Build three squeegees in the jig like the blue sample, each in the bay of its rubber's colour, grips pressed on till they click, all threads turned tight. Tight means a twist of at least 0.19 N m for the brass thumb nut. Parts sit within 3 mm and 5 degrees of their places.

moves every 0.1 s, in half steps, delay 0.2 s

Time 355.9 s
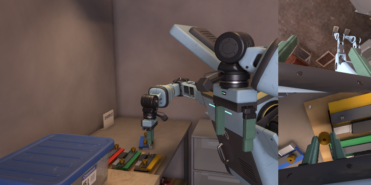C510 R510629589500600500484500401024e557568651 L552560407500600500479500598110e608541369

R504502458500406500500
R506502462500416500500
R505502470500434500500
R503502482500462500500
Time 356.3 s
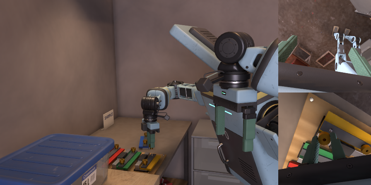C510 R511629581500600500544500410024e551570649 L552560407500600500479500598110e608541369

R500500494
hold
hold
hold
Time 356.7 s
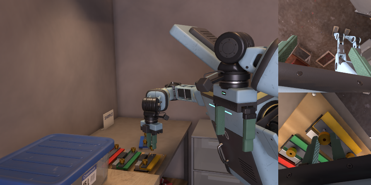C510 R511629578500600500564501423024e547572647 L552560407500600500479500598110e608541369

R498512502
R498522504
R500520502
R500514502
R500512500
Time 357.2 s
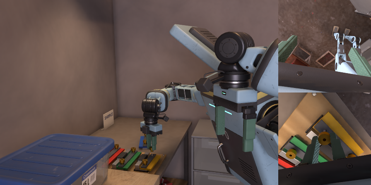C510 R511632578500600500563500423024e548573647 L552560407500600500479500598110e608541369

R500512500
R500512500e498496500
R500516500
R500512500
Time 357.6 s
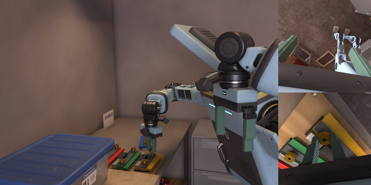C510 R511634578499600500563501423024e547572647 L552560407500600500479500598110e608541369

hold
hold
R500502502500548500504
R500504502500598500500
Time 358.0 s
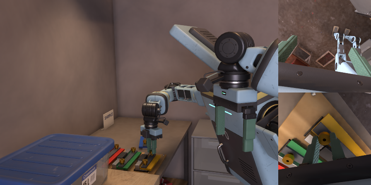C510 R511636578499600500563500423023e547573647 L552560407500600500479500598110e608541369

R500504500500618500500
R500502500500620502500
R500502500498620502500
R500504498498616502500
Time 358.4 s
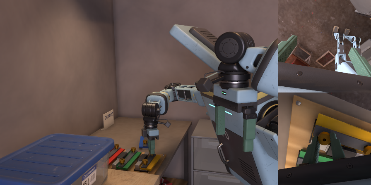C510 R511636579500600500501500400023e547573647 L552560407500600500479500598110e608541369

R500502498500614502500
R500502498498616502500e500494500
R500502498498616502500
R500502498498616502500
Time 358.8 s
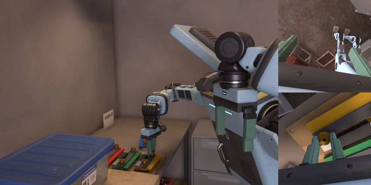C510 R511636579499600500425500434023e548573647 L552560407500600500479500598110e608541369

R498502498498614502500
R498502498500616502500
R498502498500618502500
R496502498500620502500
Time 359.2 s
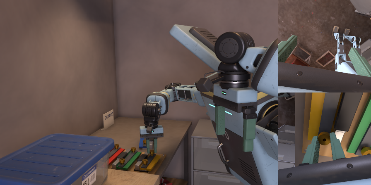C510 R511636579500600500401500512023e548573647 L552560407500600500479500598110e608541369

R496502498500620504500
R496502500500622504500
R496502500500620504500
R496502500500622502500e498498498
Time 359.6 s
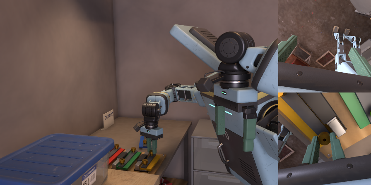C510 R512636579500600501445499584023e548574647 L552560407500600500479500598110e608541369

R494502500500624502500
R494502502502624502500
R494502502502620502500
R496502504502622502500
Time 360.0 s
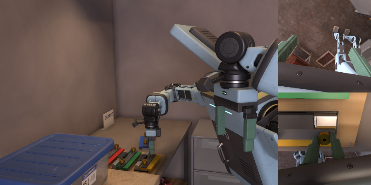C510 R512636578500600500532500595023e547574647 L552560407500600500479500598110e608541369

R496502504502622502500
R496502504502620502500e500496502
R496502504502592502500
R498502506502544502500
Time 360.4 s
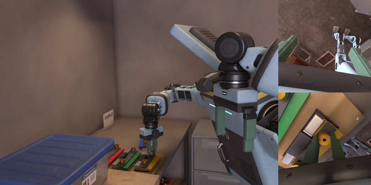C510 R511636578500600500593500536023e547574647 L552560407500600500479500598110e608541369

R498502506502512502500
hold
R498502504502502500510
hold
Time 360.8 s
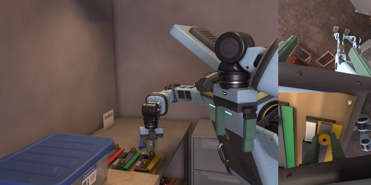C510 R511636578500600500600500507023e547574647 L552560407500600500479500598110e608541369

hold
hold
R500500500500498500500
R500498500500470500500
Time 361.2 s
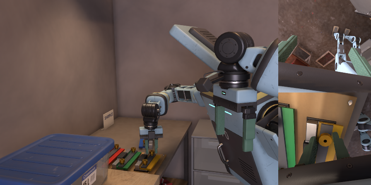C510 R511636579500600501600500506033e547574647 L552560407500600500479500598110e608541369

R500496500500426500500
R500496500500396500500
R500498500500386500500
R500500500500384500500
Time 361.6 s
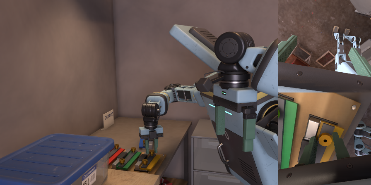C510 R511636578500600501592500540033e547574647 L552560407500600500479500598110e608541369

R500500500500384498500
R500500500500386498500e498494500
R500500500500386500500
R500500500500386500500
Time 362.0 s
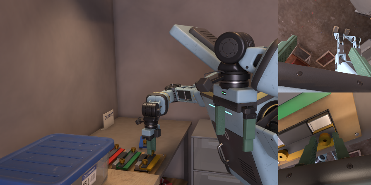C510 R511636578500600501530499595033e547574647 L552560407500600500479500598110e608541369

R500500500500386500500
R500500500500386500500
R500500500500386500500
R500500500502386500500
